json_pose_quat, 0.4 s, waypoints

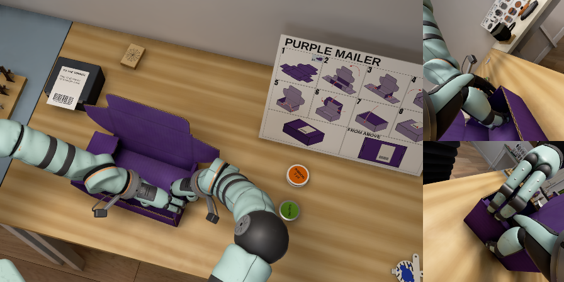R 497 -102 24, 0 -8 -100, -4 100 -8, 4, tips 13 36 102, 18 53 105, 4 52 104. L 449 -70 79, 12 -20 -97, -6 98 -21, 51, tips 13 -8 104, 17 -71 105, 3 -71 105. Base. Camera 132 -304 1346, 37 14 -92, 32 -95 -1
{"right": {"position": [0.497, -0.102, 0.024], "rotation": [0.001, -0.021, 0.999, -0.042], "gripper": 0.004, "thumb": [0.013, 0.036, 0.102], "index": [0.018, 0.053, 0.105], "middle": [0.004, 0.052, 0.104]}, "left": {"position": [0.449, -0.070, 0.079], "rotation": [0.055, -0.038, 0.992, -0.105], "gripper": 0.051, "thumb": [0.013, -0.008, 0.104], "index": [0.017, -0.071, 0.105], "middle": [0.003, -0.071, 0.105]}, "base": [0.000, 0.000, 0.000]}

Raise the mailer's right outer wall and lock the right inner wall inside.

{"right": {"position": [0.497, -0.103, 0.015], "rotation": [-0.001, -0.022, 0.999, -0.044], "gripper": 0.000, "thumb": [0.014, 0.047, 0.097], "index": [0.016, 0.037, 0.099], "middle": [0.004, 0.045, 0.101]}, "left": {"position": [0.449, -0.064, 0.062], "rotation": [0.048, -0.040, 0.994, -0.089], "gripper": 0.037, "thumb": [0.013, -0.008, 0.105], "index": [0.018, -0.061, 0.105], "middle": [0.004, -0.062, 0.105]}}
